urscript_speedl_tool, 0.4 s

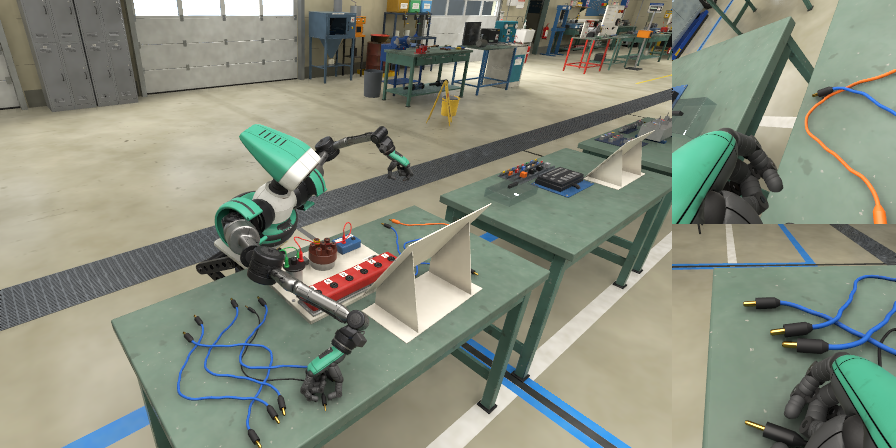R 1 917 726, 8 86 -51, -99 0 -16, 11, tips 18 29 106, 17 66 108, 6 44 74, -10 40 66, -22 39 59. L 304 726 1728, 0 100 0, -99 0 11, 16, tips 18 -25 106, 17 -68 108, 6 -44 74, -10 -40 66, -21 -39 60. Base. Camera 917, 2 48 88, 100 -4 0

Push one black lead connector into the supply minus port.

speedl(in_tool([-0.004, -0.001, 0.006, 0.00, 0.00, 0.00]), a=5) # right
rq_move(226) # right
set_thumb([0.000, 0.000, 0.000]) # right
set_index([0.000, 0.000, 0.000]) # right
set_middle([0.000, 0.000, 0.000]) # right
set_ring([0.000, 0.000, 0.000]) # right
set_little([0.000, 0.000, 0.000]) # right
speedl(in_tool([0.000, 0.000, 0.000, 0.00, 0.00, 0.00]), a=5) # left
rq_move(213) # left
set_thumb([0.000, 0.000, 0.000]) # left
set_index([0.000, 0.000, 0.000]) # left
set_middle([0.000, 0.000, 0.000]) # left
set_ring([0.000, 0.000, 0.000]) # left
set_little([0.000, 0.000, 0.000]) # left
set_base([0.000, 0.000, 0.000])
